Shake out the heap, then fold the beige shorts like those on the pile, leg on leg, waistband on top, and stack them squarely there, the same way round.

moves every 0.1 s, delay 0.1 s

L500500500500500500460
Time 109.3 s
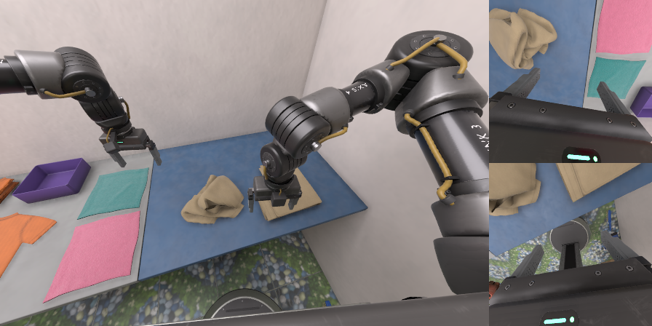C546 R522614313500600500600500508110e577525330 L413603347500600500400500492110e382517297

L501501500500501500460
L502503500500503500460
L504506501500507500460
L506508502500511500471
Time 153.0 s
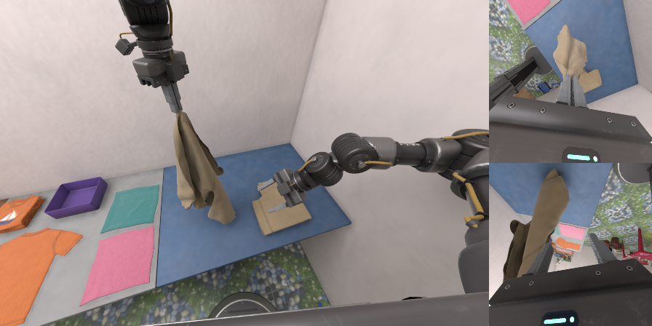C546 R519624326431573502538538416070e627562314 L455557355500600500546500589003e429485294

R499504509494516512500 L500498498500507500500
R499504509494517512500 L500498499500508500500
R500504509494517511500 L500498499499508500500
R500503509495516511500 L500498499499508500500
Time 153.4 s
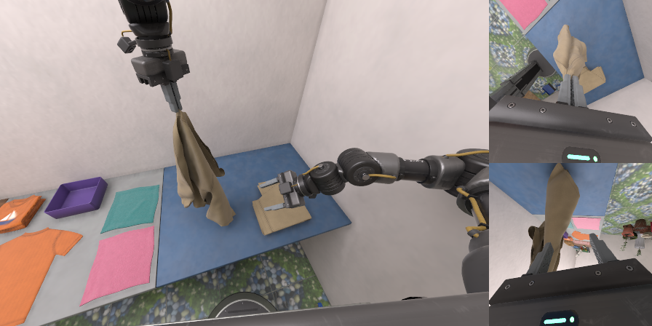C546 R519626330423562512513534407070e632571307 L455556355500600500554500584003e429484294

R501504509495516511500 L500498498500507500500
R501504508494516511500 L500498498500507500500e498501500
R500504509494516511500 L500498498500507500500
R500504509494516511500 L500498499500507500500
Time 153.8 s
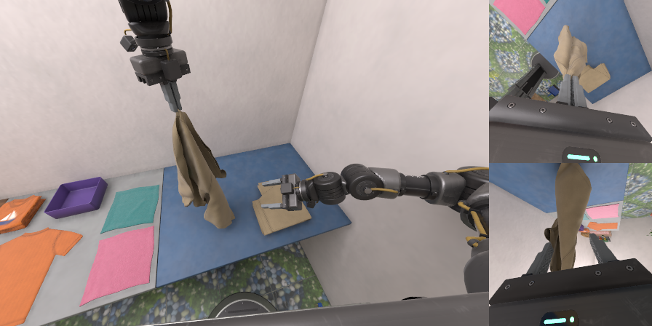C546 R519628333418552524489527404070e635578302 L455556355500600500562500578003e429484293

R501504510494516511500 L500498499500507500500
R502504509494516511500e501517490 L500498499500508500500
R502504509495516511500 L500498498500508500500
R502505509495516511500 L500498498500507500500
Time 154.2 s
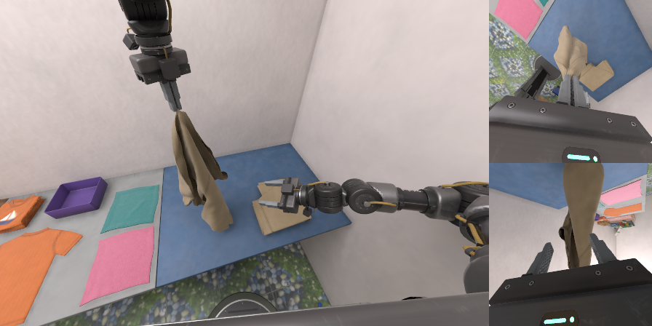C546 R519629337418543538465516407070e637585297 L455555354500600500569500572003e430483293

R501504508495515509500 L500498499500506500500
R501503507495513508500 L500498499500505500500
R501502505497509506500 L500498499500504500500
R501502504498506504500 L499498499500503499500
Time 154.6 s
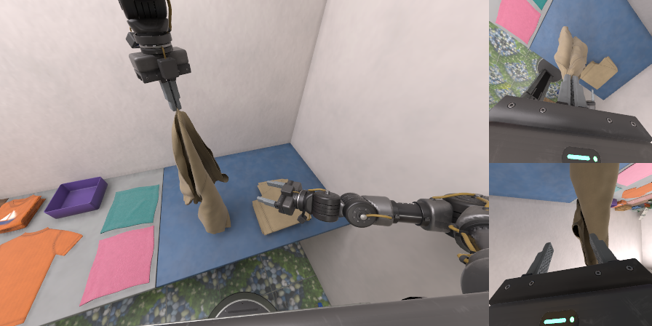C546 R520630340422536551447504415070e636592294 L455555354500600500575500566003e430483292

R501500502499503502500
R500500500
hold
hold
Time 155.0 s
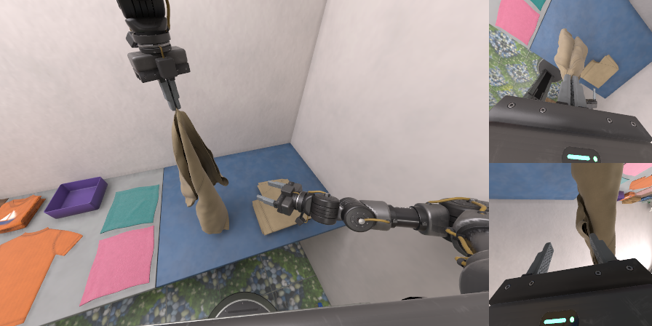C546 R520631341423535554442500418070e635594293 L455555354501600500577500564003e429483292

hold
hold
hold
hold
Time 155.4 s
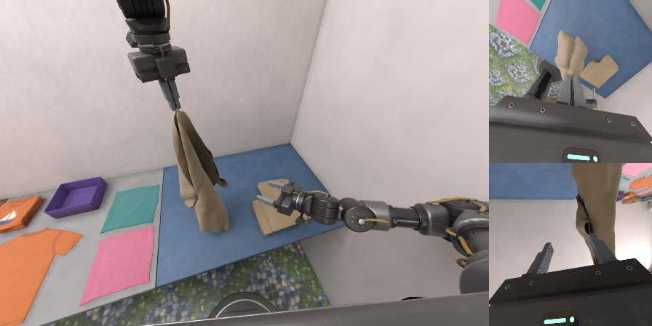C546 R520631341423535554442500418070e635594293 L455555354501600500577500564003e429483292

hold
hold
hold
hold
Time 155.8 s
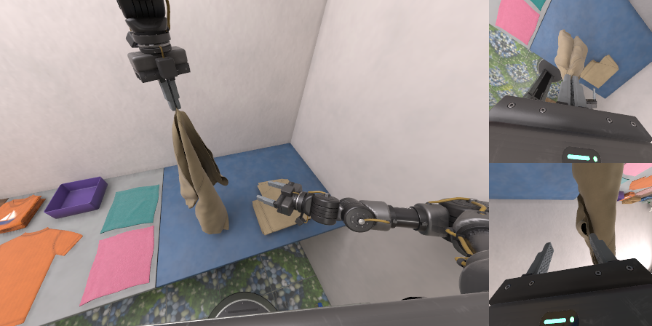C546 R520631341423535554442500418070e635594293 L455555354501600500577500564003e429483292

hold
hold
hold
hold
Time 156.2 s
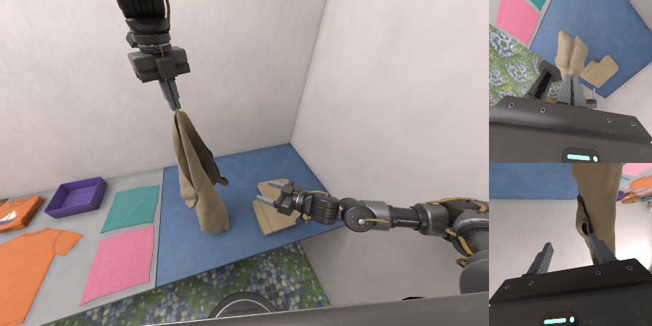C546 R520631341423535554442500418070e635594293 L455555354501600500577500564003e429483292

hold
hold
hold
hold
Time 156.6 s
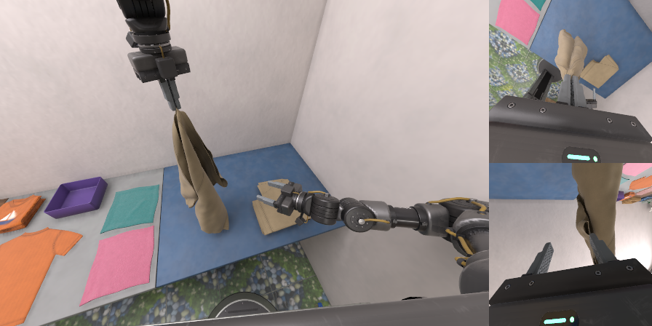C546 R520631341423535554442500418070e635594293 L455555354501600500577500564003e429483292

hold
hold
hold
hold
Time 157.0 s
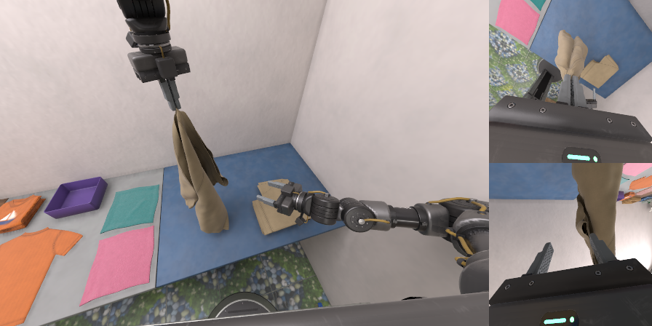C546 R520631341423535554442500418070e635594293 L455555354501600500577500564003e429483292

hold
hold
R496499500500501500492
R490499499
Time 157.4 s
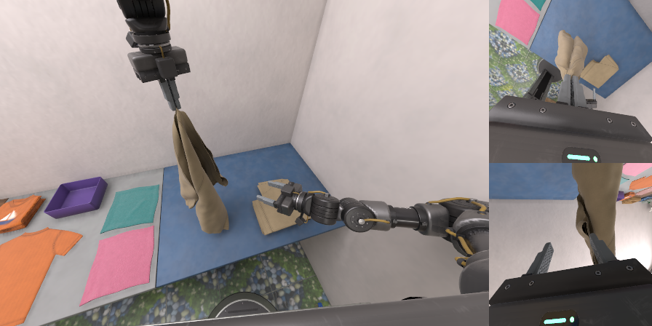C546 R520631341423535554442500418070e635594293 L455555354501600500577500564003e429483292

R482500499501503501500
R476501500501504501500
R470502501501505501500
R465501503501505500500
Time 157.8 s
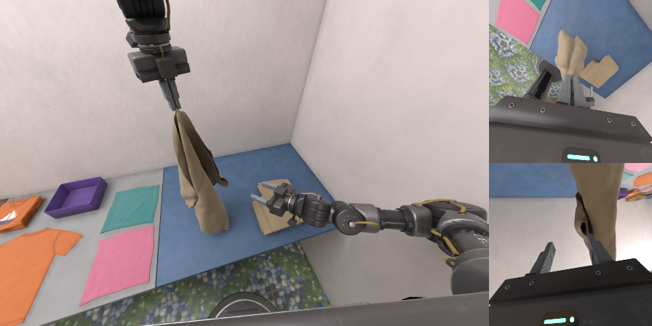C546 R513631341425533558439500421062e630599295 L455555354501600500577500564003e429483292

R464503504500506500500e462527513
R465503506501506501500e460526511
R468505507501506501500
R469505508501506501500
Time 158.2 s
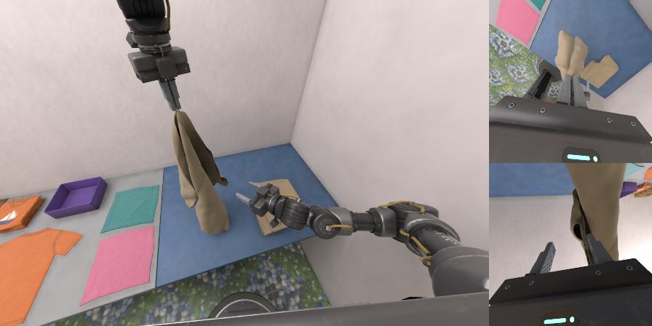C546 R500633343430532563433500426062e617609300 L455555354501600500577500564003e429483292

R471504510501507501500
R472505510501506501500
R474506512501505501500
R476507515
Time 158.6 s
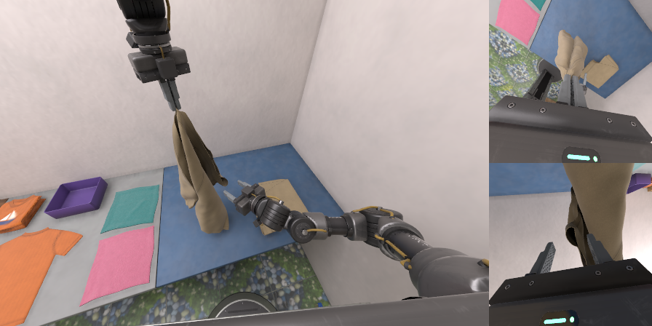C546 R488635347434531569428500431062e602619301 L455555354501600500577500564003e429483292

R477508519500501500500
R478509523
R481510523
R485509521
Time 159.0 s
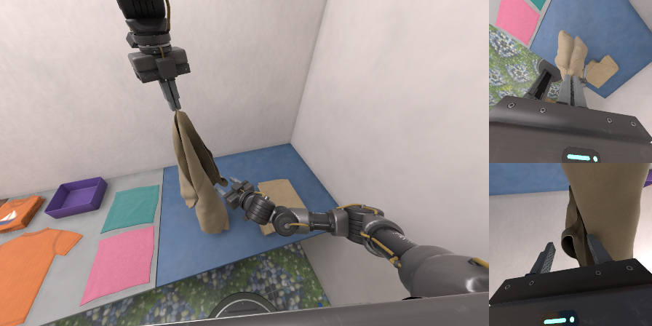C546 R479638355435530570426500432062e591620304 L455555354501600500577500564003e429483292

R489506516
R493504511
L501499499
hold
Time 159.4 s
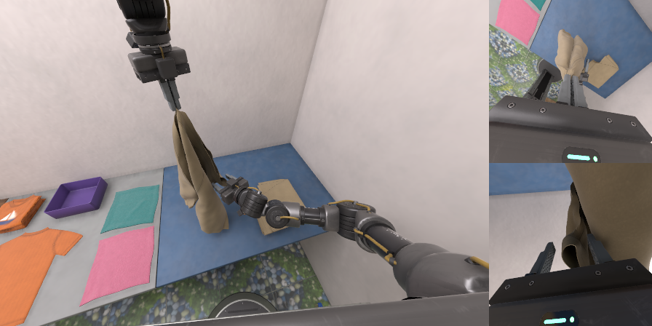C546 R475641361435530570426500432062e586620306 L455555354501600500577500564003e429483292

hold
hold
R500500500
hold
hold
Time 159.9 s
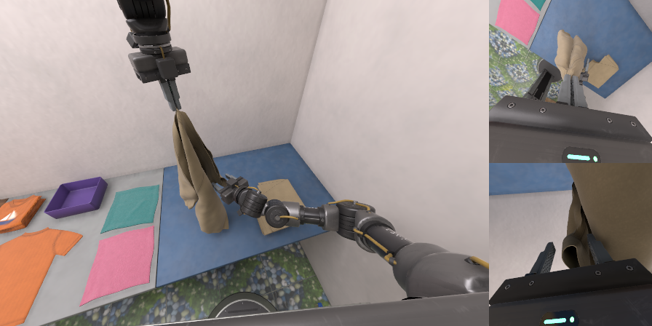C546 R475641361435531570426500432062e586620306 L455555354501600500577500564003e429483292

hold
hold
hold
hold
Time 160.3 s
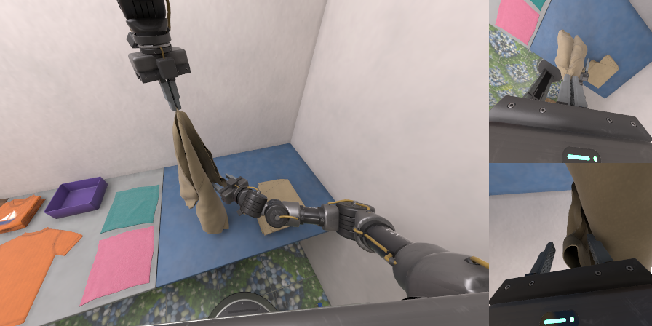C546 R475641361435531570426500432062e586620306 L455555354501600500577500564003e429483292

hold
hold
hold
hold
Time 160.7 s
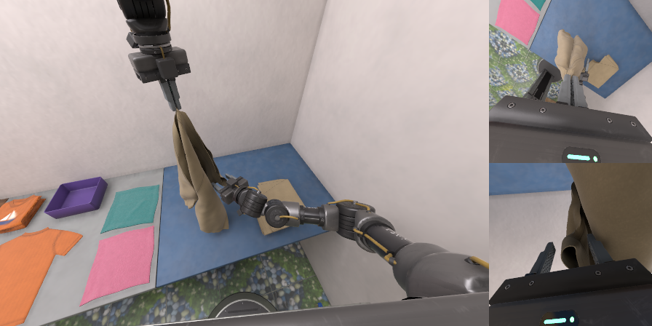C546 R475641361435531570426500432062e586620306 L455555354501600500577500564003e429483292

hold
hold
hold
hold
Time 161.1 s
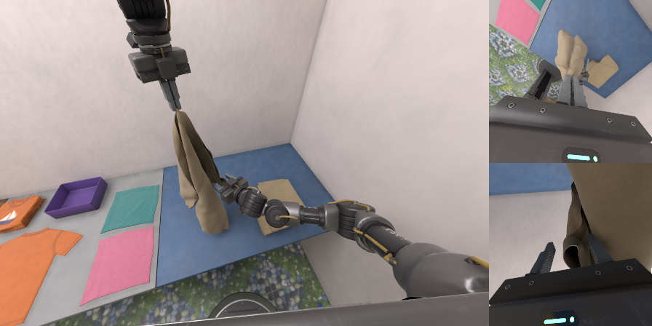C546 R475641361435531570426500432062e586620306 L455555354501600500577500564003e429483292

hold
hold
hold
hold
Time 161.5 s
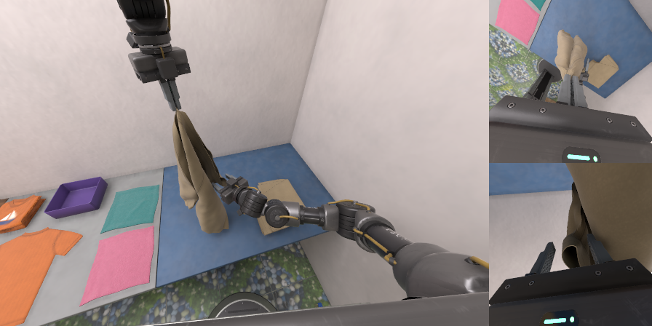C546 R475641361435531570426500432062e586620306 L455555354501600500577500564003e429483292

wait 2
R500500499500500500460
R500500499500500500460
R500500499500500500460
hold
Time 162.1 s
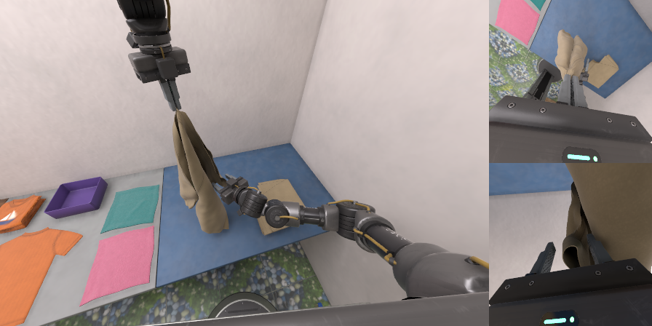C546 R475641361435531570426500432054e586620306 L455555354501600500577500564003e429483292

R500500500500500500460
R500500500500500500490
R500499500500500500491
R500499500500500500495
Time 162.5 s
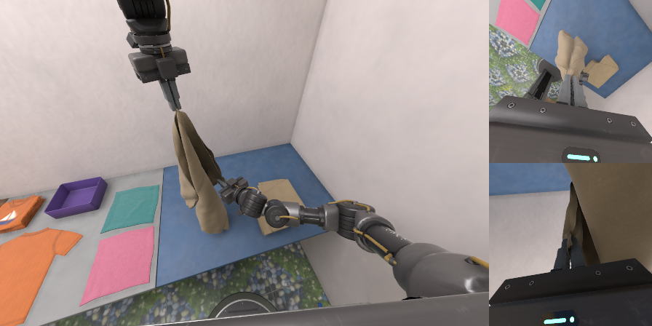C546 R475641361435531570426500432005e586620306 L455555354501600500577500564003e429483292

hold
hold
hold
hold
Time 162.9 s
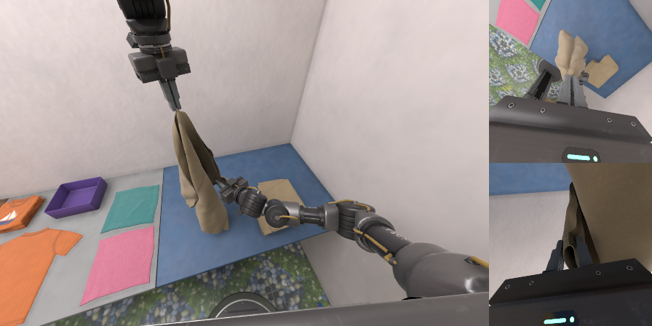C546 R475641361435531570426500432023e586620306 L455555354501600500577500564003e429483292

hold
hold
hold
hold
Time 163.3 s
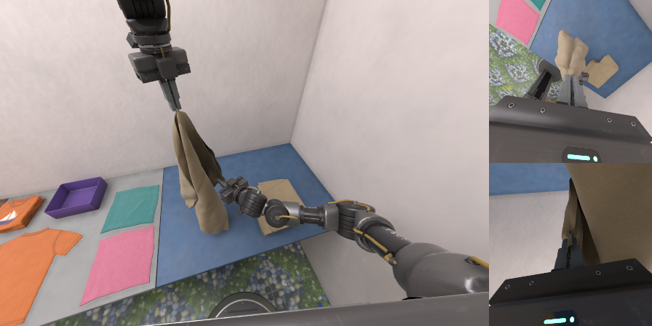C546 R475641361435531570426500432003e586620306 L455555354501600500577500564003e429483292

hold
hold
hold
hold
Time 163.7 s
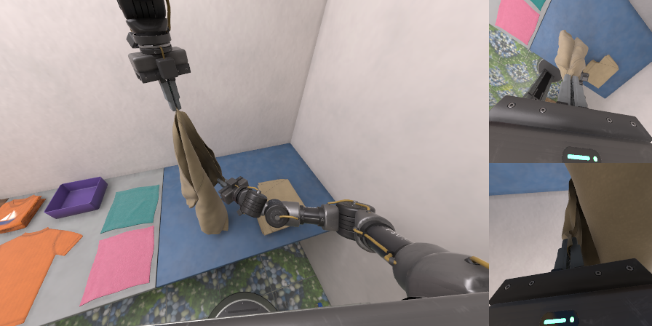C546 R475641361435531570426500432003e586620306 L455555354501600500577500564003e429483292

hold
hold
hold
hold
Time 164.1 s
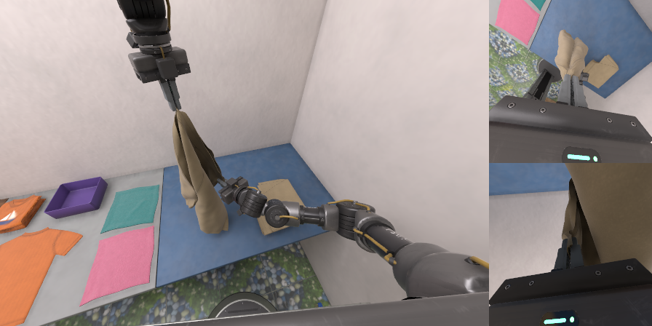C546 R475641361435531570426500432003e586620306 L455555354501600500577500564003e429483292

hold
hold
hold
hold
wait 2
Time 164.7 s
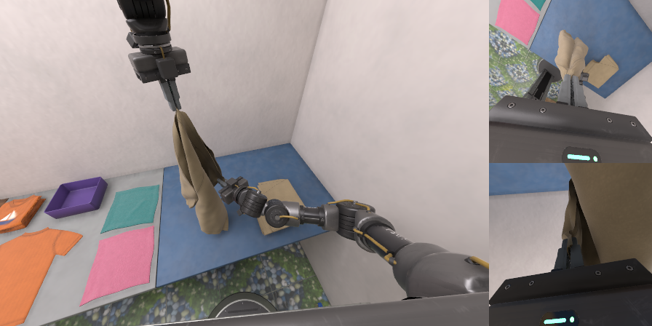C546 R475641361435531570426500432003e586620306 L455555354501600500577500564003e429483292

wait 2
R501496499500499498500 L498499499500499500500
R502492499499497496500 L496499498500497500500
R503484500498495493500 L492499496500494500500
R503479500497493491500 L489498495500492501500
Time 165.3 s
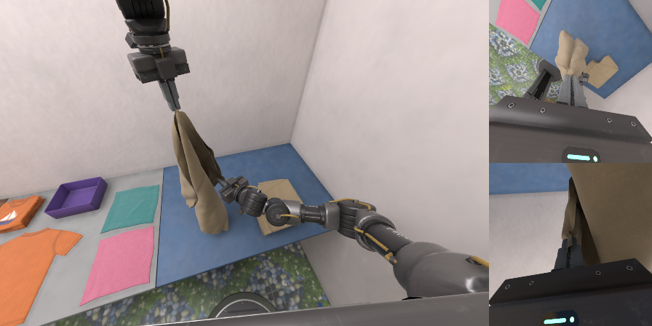C546 R475639361435532569427501431003e586618308 L455555354501600500576500565003e429483292

R504472500496490488500 L486498493500489501500
R506468500496488486500 L484498493500487500500
R508465500496488484500 L483498492500485500500
R509465500495488483500 L481498492499485500500
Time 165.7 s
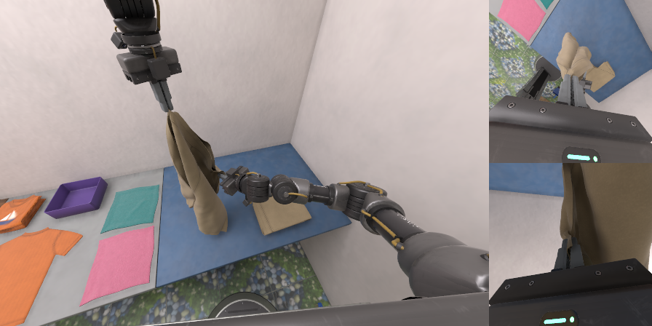C546 R477630361433544560437508423003e590605317 L450554352500600500566500575003e424482291

R508465500495488483500e489433533 L481498492499485500500
R509465500495488483500 L481499492500485500500
R509465500495488483500 L482499492500485500500
R509465499494488483500 L482498491500485500500
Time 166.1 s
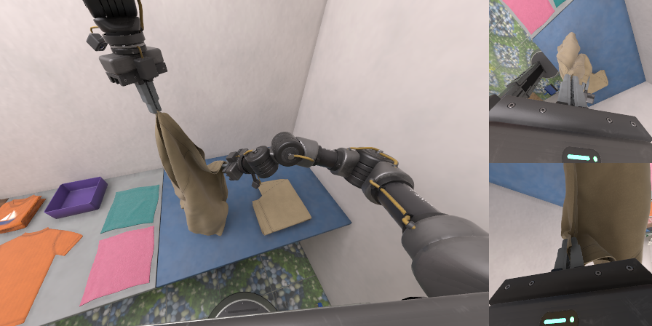C546 R480616361436561547452516414003e588582329 L443554349500600500550500587003e417482289

R509464499494487483500 L483497492500486500500
R510463499495487483500 L482498492500485501500
R510464499495488483500e481438505 L482498492500485500500
R510464499495488483500e482430500 L482498492500485500500e488497490
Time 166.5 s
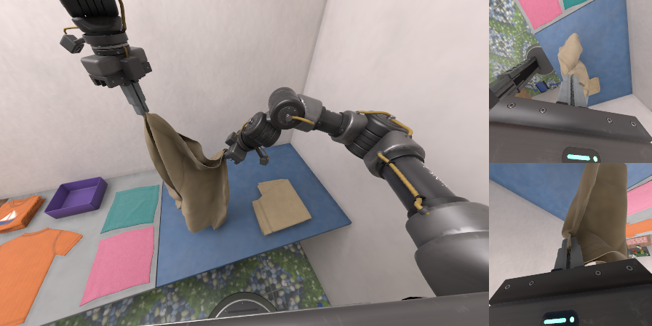C546 R484603361445577532471519406003e582560334 L436554346500600500532500595003e411483287

R510463499495488484500e481427495 L482498492500486500500e489497489
R510463499496488484500e479430490 L482498491500486500500e490498491
R511463499496488484500e475433485 L483498491500485500500e487500492
R511463500495487484500e470434480 L482498492500485500500
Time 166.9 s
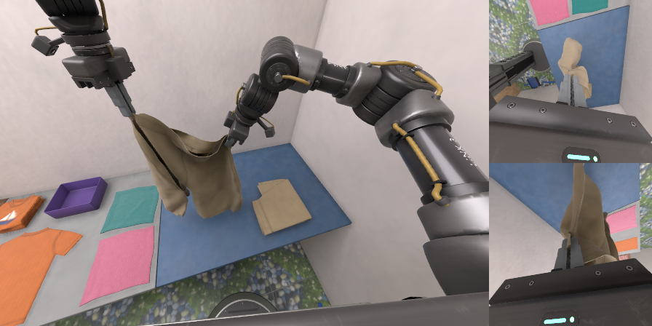C546 R488589361459589520490517402003e575533333 L429553343500600500513500599003e406482283

R511463500495488484500e465439476 L482499492500485500500
R511462501495488484500e458442471 L482499492500485500500
R511462500496488484500e451448468 L482498492500485500500
R511463500496488484500e446456464 L482498492500486501500e492499492
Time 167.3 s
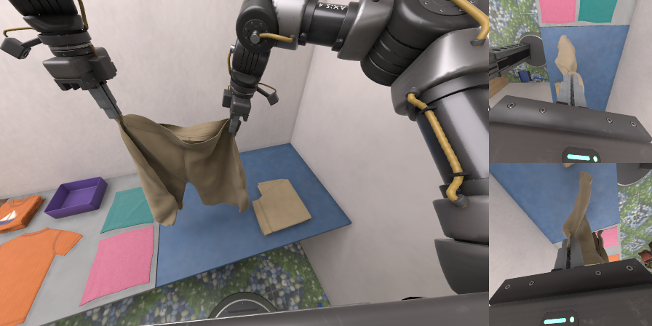C546 R492575361477597509509511401003e562509324 L422553340500600500493500600003e400482280

R510467499496489486500e445467464 L484498493500487501500e495497491
R508471500497491488500e448477467 L488498494499489500500e497496492
R507479500497493491500e459487475 L491499496500492500500e496498494
R505485501498496494500 L494499497500495500500e497499496
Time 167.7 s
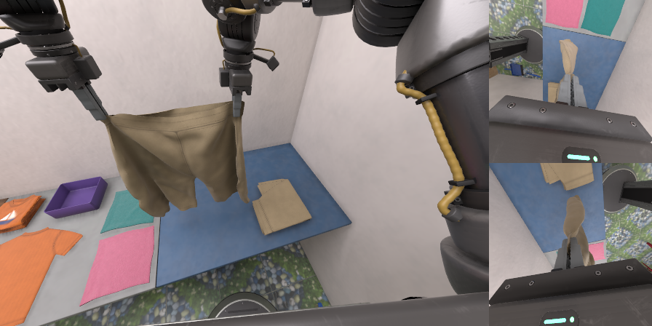C546 R496561362496600501526502404003e538494308 L416552337500600500474500597003e397482276

R504493500499498497500
hold
hold
hold
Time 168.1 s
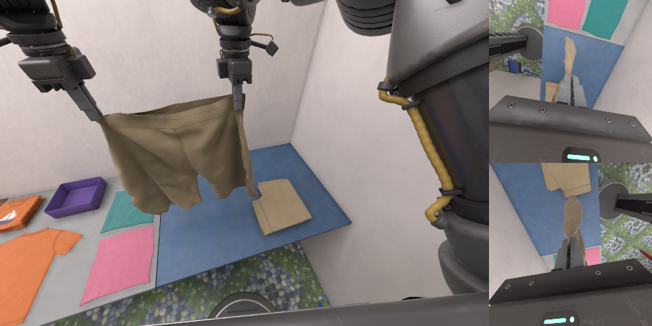C546 R497558362500600500529500404003e535494306 L414552337500600500472500596003e397481275

L501499499500499500500
hold
hold
L499500500
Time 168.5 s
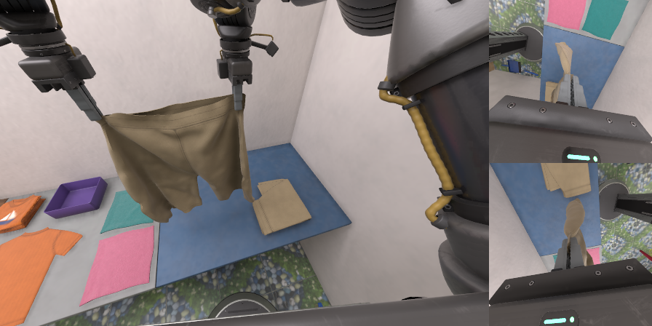C546 R497558362500600500529500404003e535494306 L414552337500600500471500596003e396482275

hold
hold
hold
hold
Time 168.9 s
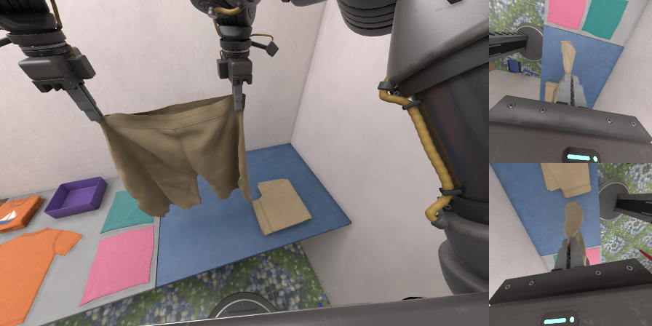C546 R497558362500600500529500404003e535494306 L414552337500600500471500596003e396482275

hold
hold
hold
hold
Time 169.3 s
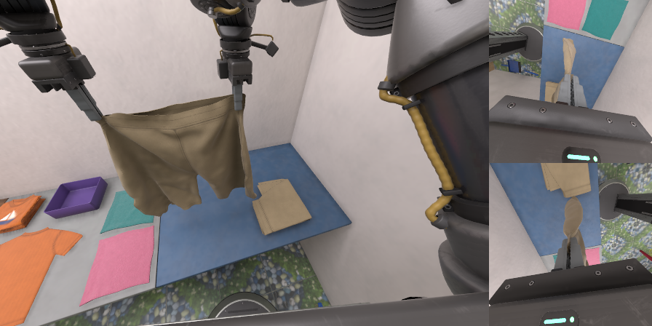C546 R497558362500600500529500404003e535494306 L414552337500600500471500596003e396482275

hold
hold
hold
hold
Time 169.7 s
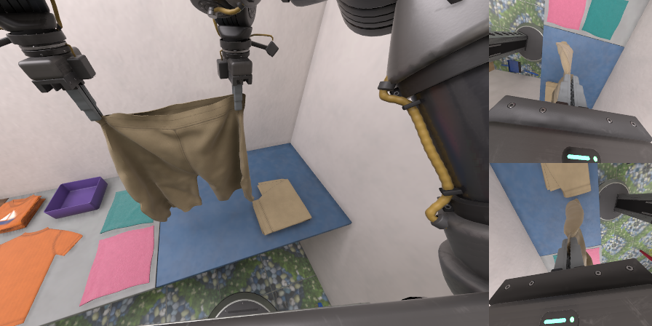C546 R497558362500600500529500404003e535494306 L414552337500600500471500596003e396482275

hold
hold
hold
hold
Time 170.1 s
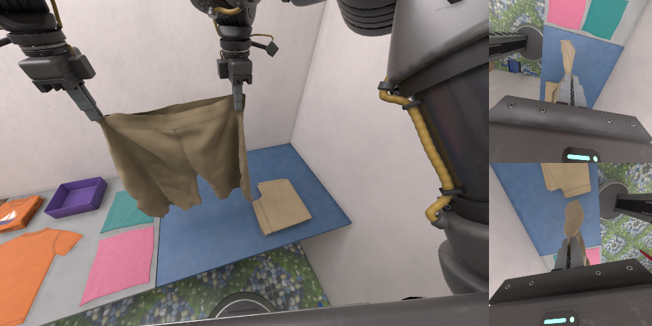C546 R497558362500600500529500404003e535494306 L414552337500600500471500596003e396482275

hold
hold
hold
hold
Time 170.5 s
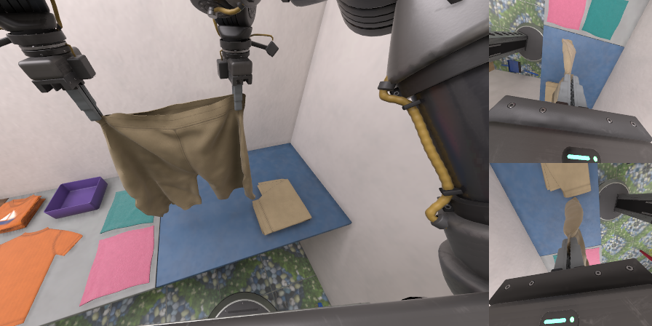C546 R497558362500600500529500404003e535494306 L414552337500600500471500596003e396482275

hold
hold
hold
hold
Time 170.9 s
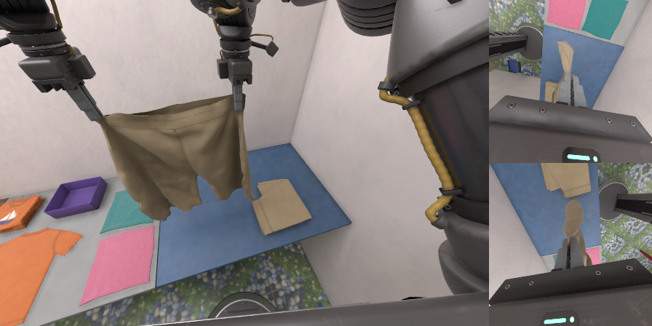C546 R497558362500600500529500404003e535494306 L414552337500600500471500596003e396482275

hold
hold
hold
hold
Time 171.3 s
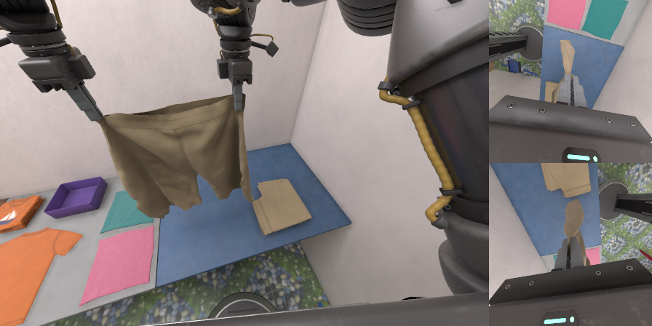C546 R497558362500600500529500404003e535494306 L414552337500600500471500596003e396482275

hold
R502499500 L499499499
R502497503 L497496501
R500490509 L493483514
